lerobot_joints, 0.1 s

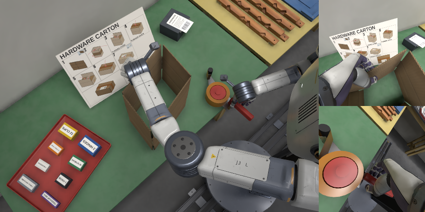R joints -21 17 -30 110 -6 -103 152, 221 -193 833, 13 23 -97, -47 -84 -26, 35, tips 15 22 124, 21 71 125, 4 72 125, -13 72 121, -27 74 109. L joints 75 2 -96 52 86 -45 33, 631 -122 1055, -31 -23 -92, -88 43 19, 18, tips 15 -30 124, 21 -63 125, 4 -63 125, -13 -64 122, -27 -65 109. Torso joints 915. Base. Camera 419 381 2030, 10 -36 -93, -96 -27 0
{"right_j1.pos": -20.8, "right_j2.pos": 17.4, "right_j3.pos": -30.1, "right_j4.pos": 110.5, "right_j5.pos": -6.2, "right_j6.pos": -103.4, "right_j7.pos": 152.4, "right_grip.pos": 36, "right_thumb_x.pos": 15.2, "right_thumb_y.pos": 21.9, "right_thumb_z.pos": 124.4, "right_index_x.pos": 20.6, "right_index_y.pos": 71.4, "right_index_z.pos": 125.0, "right_middle_x.pos": 4.1, "right_middle_y.pos": 71.8, "right_middle_z.pos": 125.2, "right_ring_x.pos": -12.8, "right_ring_y.pos": 72.2, "right_ring_z.pos": 121.3, "right_little_x.pos": -27.5, "right_little_y.pos": 74.4, "right_little_z.pos": 108.8, "left_j1.pos": 75.4, "left_j2.pos": 1.7, "left_j3.pos": -95.6, "left_j4.pos": 52.4, "left_j5.pos": 85.7, "left_j6.pos": -44.8, "left_j7.pos": 32.7, "left_grip.pos": 19, "left_thumb_x.pos": 15.0, "left_thumb_y.pos": -29.9, "left_thumb_z.pos": 124.2, "left_index_x.pos": 20.8, "left_index_y.pos": -63.4, "left_index_z.pos": 125.0, "left_middle_x.pos": 4.0, "left_middle_y.pos": -63.0, "left_middle_z.pos": 124.9, "left_ring_x.pos": -12.5, "left_ring_y.pos": -64.0, "left_ring_z.pos": 121.9, "left_little_x.pos": -27.0, "left_little_y.pos": -65.3, "left_little_z.pos": 109.5, "t1.pos": 914.5, "forward.pos": 0.0, "left.pos": 0.0, "turn_left.pos": 0.0}

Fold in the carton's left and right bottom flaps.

{"right_j1.pos": -21.4, "right_j2.pos": 17.4, "right_j3.pos": -29.4, "right_j4.pos": 111.9, "right_j5.pos": -6.5, "right_j6.pos": -104.2, "right_j7.pos": 151.7, "right_grip.pos": 36, "right_thumb_x.pos": 15.4, "right_thumb_y.pos": 22.0, "right_thumb_z.pos": 124.4, "right_index_x.pos": 20.6, "right_index_y.pos": 71.3, "right_index_z.pos": 125.0, "right_middle_x.pos": 4.2, "right_middle_y.pos": 72.2, "right_middle_z.pos": 125.2, "right_ring_x.pos": -12.7, "right_ring_y.pos": 72.3, "right_ring_z.pos": 121.3, "right_little_x.pos": -27.4, "right_little_y.pos": 74.5, "right_little_z.pos": 108.8, "left_j1.pos": 75.9, "left_j2.pos": 2.1, "left_j3.pos": -95.3, "left_j4.pos": 52.7, "left_j5.pos": 86.0, "left_j6.pos": -45.3, "left_j7.pos": 32.6, "left_grip.pos": 19, "left_thumb_x.pos": 15.1, "left_thumb_y.pos": -30.2, "left_thumb_z.pos": 123.6, "left_index_x.pos": 20.8, "left_index_y.pos": -63.3, "left_index_z.pos": 125.0, "left_middle_x.pos": 4.1, "left_middle_y.pos": -63.7, "left_middle_z.pos": 124.9, "left_ring_x.pos": -12.5, "left_ring_y.pos": -64.0, "left_ring_z.pos": 122.0, "left_little_x.pos": -27.1, "left_little_y.pos": -65.4, "left_little_z.pos": 109.5, "t1.pos": 914.7, "forward.pos": 0.0, "left.pos": 0.0, "turn_left.pos": 0.0}
